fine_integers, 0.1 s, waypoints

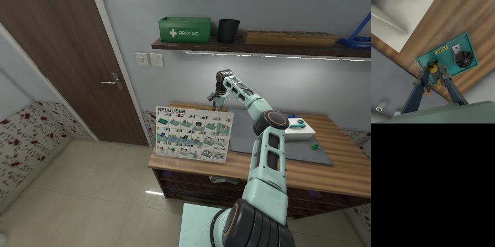R 680 21 100, 0 -1 -100, 58 81 0, 25. Base. Camera 0 145 689, 69 9 -72, 13 -99 0
68043,2059,9962,9588,29860,-87,2477,0,0,0

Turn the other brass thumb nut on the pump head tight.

68103,2223,10071,18754,25207,38,0,15,-100,0
